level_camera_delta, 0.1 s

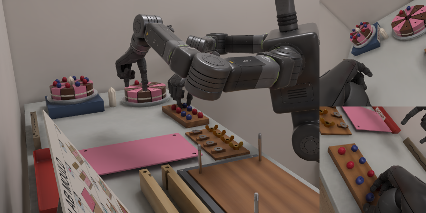R 59 441 1541, 0 100 0, -67 0 -74, 16, tips 15 25 124, 15 69 125, 6 44 74, -10 40 66, -22 39 60. L -103 324 1395, 0 100 0, 67 0 -74, 53, tips 15 -1 124, 15 -93 125, 6 -44 74, -10 -40 66, -21 -39 59. Base. Camera 1337, -2 28 96, 100 7 0

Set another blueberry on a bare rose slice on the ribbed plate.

R500500500500500500493t500505500i500495500m500500500r500500499l500500500 L500500500500500500501t500501500i500500500m500500500r500500499l500500500 B500500500
